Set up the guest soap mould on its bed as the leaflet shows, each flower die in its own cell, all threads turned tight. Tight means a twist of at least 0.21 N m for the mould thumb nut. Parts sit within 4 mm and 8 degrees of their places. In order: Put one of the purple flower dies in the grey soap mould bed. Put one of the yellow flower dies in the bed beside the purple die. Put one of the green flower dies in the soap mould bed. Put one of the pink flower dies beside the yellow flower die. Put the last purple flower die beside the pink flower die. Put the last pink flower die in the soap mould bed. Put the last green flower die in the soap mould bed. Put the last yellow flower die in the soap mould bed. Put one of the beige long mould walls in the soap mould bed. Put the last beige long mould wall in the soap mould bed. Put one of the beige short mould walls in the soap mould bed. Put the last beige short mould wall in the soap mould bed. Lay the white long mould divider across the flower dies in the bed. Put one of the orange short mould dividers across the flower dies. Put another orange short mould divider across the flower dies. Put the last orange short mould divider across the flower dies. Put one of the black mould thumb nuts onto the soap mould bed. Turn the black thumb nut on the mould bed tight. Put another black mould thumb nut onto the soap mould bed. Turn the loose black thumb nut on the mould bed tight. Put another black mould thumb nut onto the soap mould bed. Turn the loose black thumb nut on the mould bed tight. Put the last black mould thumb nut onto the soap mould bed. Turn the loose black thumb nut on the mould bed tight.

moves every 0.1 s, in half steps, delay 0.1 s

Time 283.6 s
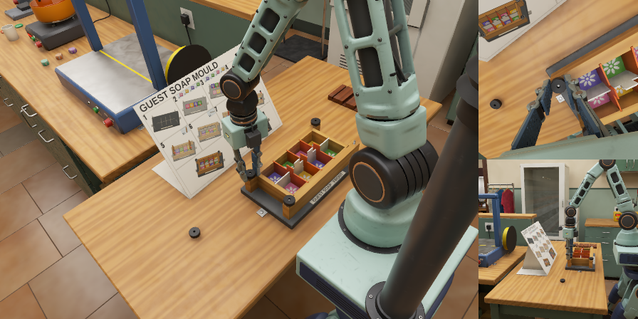C545 R487668408499600501589500546026e531528379

R503504497497516499500
R503504497497518499500
R503504497497530499500
R503504497497542499500
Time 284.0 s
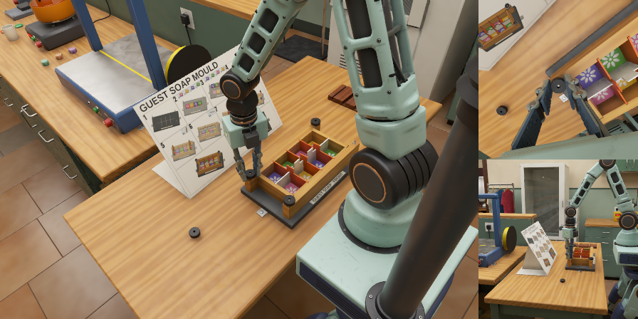C545 R487668408499600501593500536026e530528379

R503504497497546499500
R503504497497546499500e497502503
R500500500500494500500
hold
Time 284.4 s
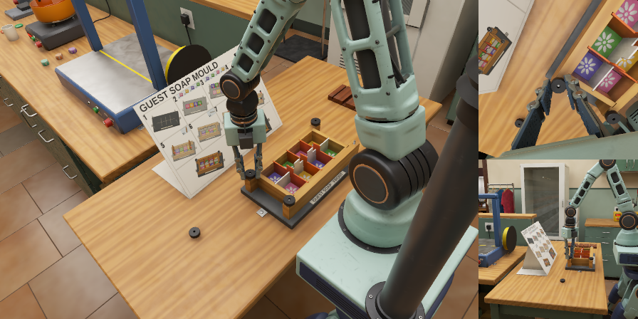C545 R488668408499600501600501505026e529528378

hold
hold
hold
R500500500500524500500
R500500500500544500500
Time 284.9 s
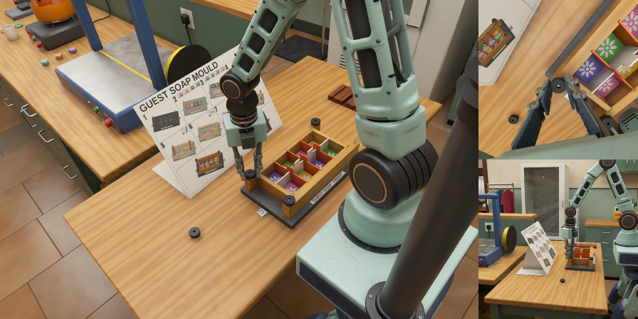C545 R488668408500600501599500515026e530528378

R500500500500532500500
R500500500500512500500
hold
hold
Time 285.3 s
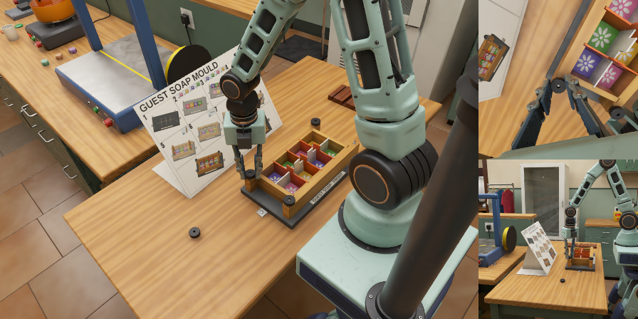C545 R488668408499600501600501494026e529528377

R500500500500518500500
R500500500500532500500
R500500500500522500500
R500500500500508500500
